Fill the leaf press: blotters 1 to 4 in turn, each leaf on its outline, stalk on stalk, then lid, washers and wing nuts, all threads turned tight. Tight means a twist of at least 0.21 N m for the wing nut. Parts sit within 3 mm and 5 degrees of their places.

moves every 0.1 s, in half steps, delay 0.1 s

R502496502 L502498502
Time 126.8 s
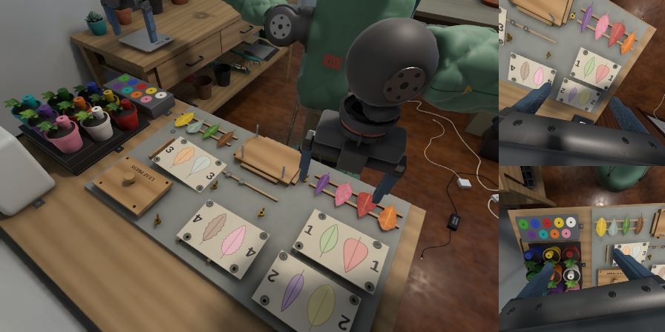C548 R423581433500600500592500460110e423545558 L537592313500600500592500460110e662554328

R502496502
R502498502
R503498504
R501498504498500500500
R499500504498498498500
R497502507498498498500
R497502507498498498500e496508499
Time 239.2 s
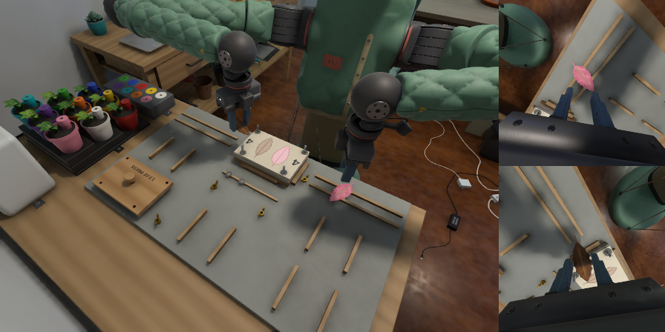C548 R493628395499600500579500561035e403577482 L558628350500600500477500403034e681551333

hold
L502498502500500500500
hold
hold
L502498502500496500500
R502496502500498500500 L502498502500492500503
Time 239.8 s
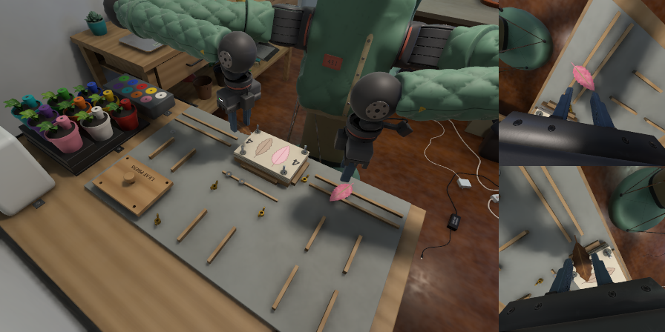C548 R493628395500600500578500562035e403577481 L558628350500600500476500403034e681551333

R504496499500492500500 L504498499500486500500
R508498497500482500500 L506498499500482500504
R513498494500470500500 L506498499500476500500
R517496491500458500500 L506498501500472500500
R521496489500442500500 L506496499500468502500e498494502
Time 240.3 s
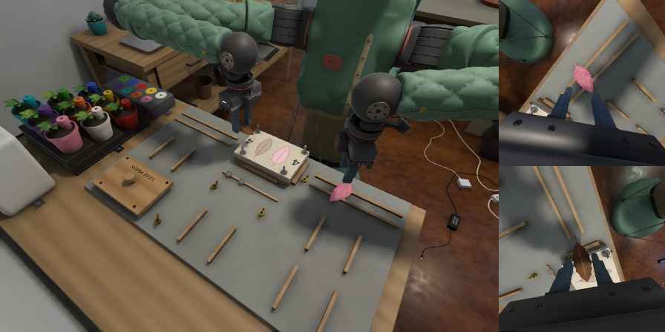C548 R495628394500600500567500574035e403577480 L559628350501600500492500400038e682551333

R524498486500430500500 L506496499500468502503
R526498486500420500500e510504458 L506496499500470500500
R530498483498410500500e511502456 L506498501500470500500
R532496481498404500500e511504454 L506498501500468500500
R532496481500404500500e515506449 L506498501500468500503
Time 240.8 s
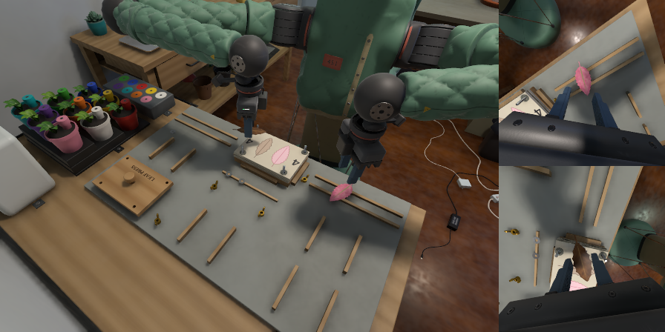C548 R501628389500600500504500600035e405578472 L560628350500600500520500402041e682549334

R530498483500410502500e511510454 L506500499500470500500
R530500483500412500500e511512456 L504504499498470500500
R526504486500422500500 L504514499498470500500
R521510489500436500500 L504528501500470500503
R517518491498450500500 L506540499500472500500
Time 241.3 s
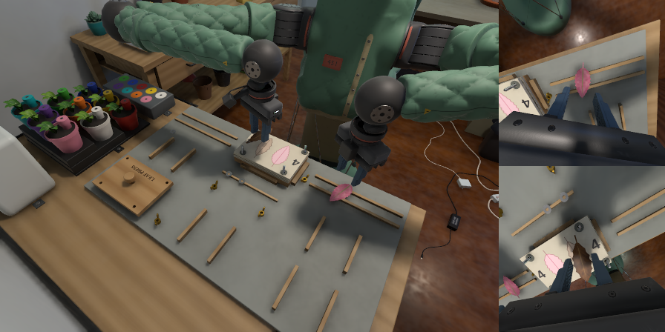C548 R508629385500600500434500575035e408579461 L561630350500600500546500411047e683547335

R513522494498464500500 L506542499500476500500
R510518497500476500500 L504534501500484502500e491514491
R506512499500488500500 L502522502500490502500
R502504500500496500500 L502508502
L503502504500498500500
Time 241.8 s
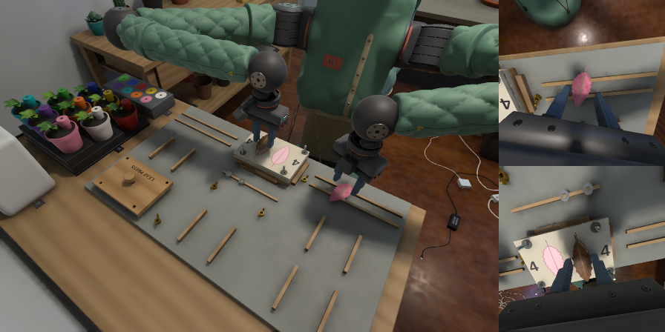C548 R510634383500600500418500557035e409583457 L561639349500600500560500420047e682550334

hold
hold
hold
R502504502 L500508502
R503510504 L500518502
R503514504500498500500 L500522502500498500500
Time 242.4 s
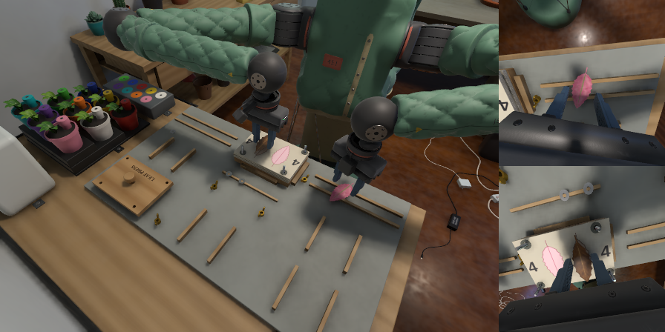C548 R510635384500600500418500557035e409583457 L561641349500600500560500420047e682550333

R502512502 L500520502
R502510502 L500518502
R500506502 L502512502
L502504502
hold
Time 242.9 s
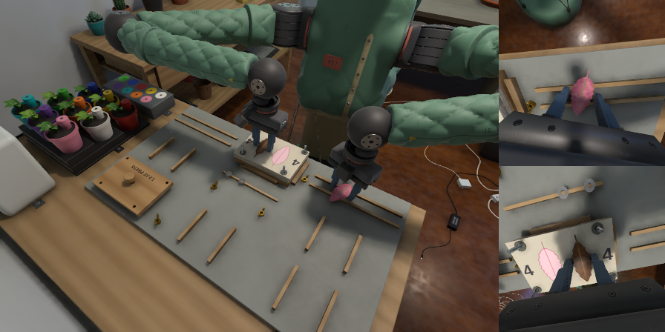C548 R510638384500600500417500556035e408585457 L561646349500600500561500421047e681553332

R502496502500500500506 L500500502500500500497
L502500502500500500496
hold
L502500502500500500497
hold
hold
